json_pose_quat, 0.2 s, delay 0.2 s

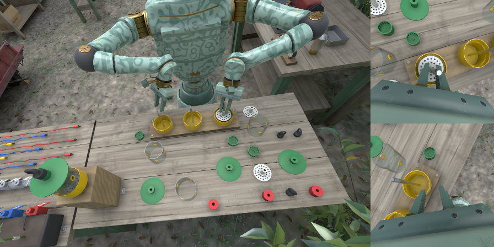R 404 -199 932, 29 -37 -88, -79 -61 0, 34. L 465 105 915, 41 -24 -88, -50 -87 0, 17. Base. Camera 905 -29 1581, -51 -7 -86, 8 99 -12
{"right": {"position": [0.404, -0.199, 0.932], "rotation": [0.106, 0.871, -0.428, 0.217], "gripper": 0.034}, "left": {"position": [0.465, 0.105, 0.915], "rotation": [0.064, 0.937, -0.251, 0.235], "gripper": 0.017}, "base": [0.000, 0.000, 0.000]}

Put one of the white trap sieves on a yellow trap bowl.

{"left": {"position": [0.465, 0.105, 0.884], "rotation": [0.064, 0.937, -0.251, 0.236], "gripper": 0.013}}
